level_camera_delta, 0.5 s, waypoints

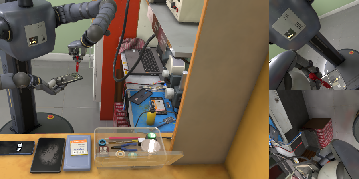R -277 801 1239, 67 -15 73, 22 97 -1, 2, tips 16 37 124, 22 54 126, 3 53 126, -12 49 120, -27 49 109. L -213 690 1276, -10 99 2, 76 9 -65, 0, tips 16 -41 124, 25 -56 126, 6 -51 124, -10 -42 58, -22 -41 53. Camera 1711, 6 55 83, 99 -10 0

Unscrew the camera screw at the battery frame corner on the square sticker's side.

R500498500500500499498t502528487i497479490m501497499r501495498l500500500 L502500501502451504500t500495498i498507498m500500500r500500500l501500501
